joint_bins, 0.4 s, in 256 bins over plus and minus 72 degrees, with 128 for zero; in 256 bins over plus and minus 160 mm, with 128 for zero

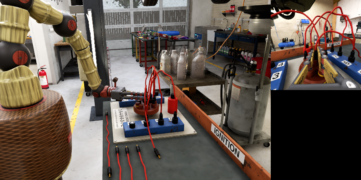R joints -51 16 93 54 -109 82 -17, 563 247 129, 95 -32 -3, -32 -95 1, 13. Torso joints 336. Base. Camera 479 -814 548, 3 94 -34, 100 -5 -4

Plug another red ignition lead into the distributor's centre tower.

126 127 127 131 130 128 128 45 130 128 128 128
